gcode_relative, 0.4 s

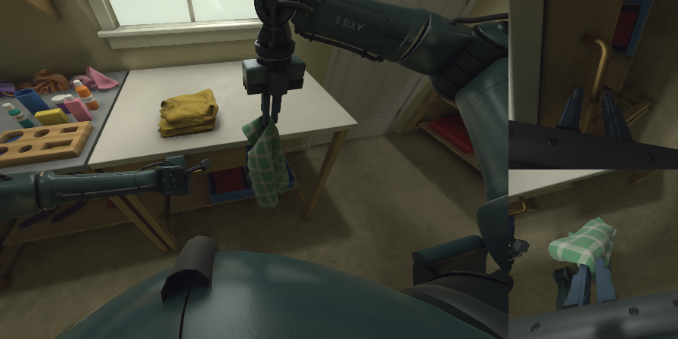R 471 -146 969, 0 0 -100, 0 -100 0, 9. L 577 106 722, 71 -1 -71, -71 1 -71, 26. Base. Head -14 48. Camera 105 -19 1225, 64 -16 -75, -24 -97 0

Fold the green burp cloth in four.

T1 G91 G1 X0.0 Y0.0 Z0.0 A0.0 B0.0 C0.0 S6.2
T2 G91 G1 X4.3 Y-0.4 Z-4.0
